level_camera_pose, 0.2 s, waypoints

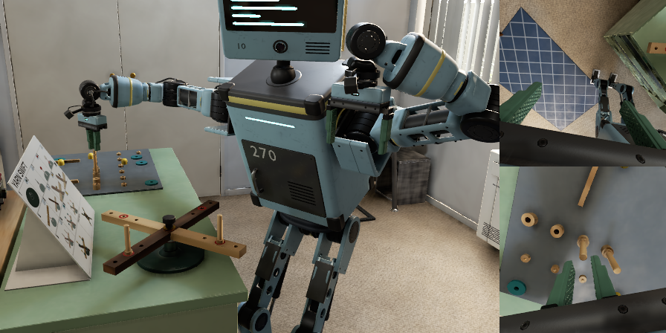R -571 511 1761, -1 100 -1, -80 0 60, 24. L 227 275 1001, -1 100 0, -78 -1 63, 110. Base. Camera 643, 0 31 95, 100 -1 0
R357628690499600499420500560024 L557569500499600500422499563110 B500500500

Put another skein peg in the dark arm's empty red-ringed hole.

R357629690499600500420499560024
